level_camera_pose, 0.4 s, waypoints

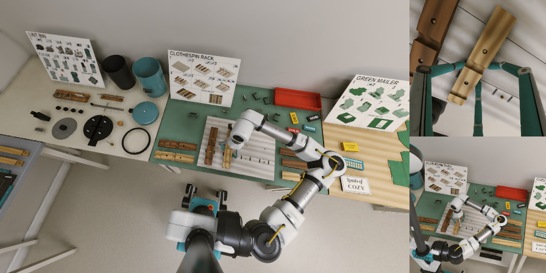R 149 871 251, 0 100 2, 98 0 -20, 51, tips 0 -37 200, 25 15 199, -24 16 199. Base. Camera 1723, 0 93 36, 100 0 0
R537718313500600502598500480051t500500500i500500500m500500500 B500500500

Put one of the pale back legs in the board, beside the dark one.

R537718313500600502598500480054t500498500i502501500m498501500
